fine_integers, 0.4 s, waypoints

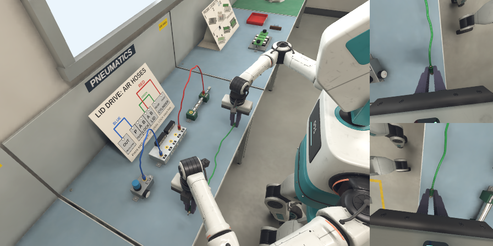R 411 -208 71, -2 -8 -100, 99 -16 0, 14. L 486 259 72, 2 10 -99, -99 15 0, 14. Base. Camera 343 557 932, 27 -61 -75, -94 -33 -7
41108,-20821,7102,23496,20042,-1025,1365,48569,25902,7176,-19921,23230,984,1366,0,0,0

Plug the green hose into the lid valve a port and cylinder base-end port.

46540,-22452,8504,26310,18192,5162,0,52603,18438,8498,-23307,22401,-4620,0,-10,1,-1
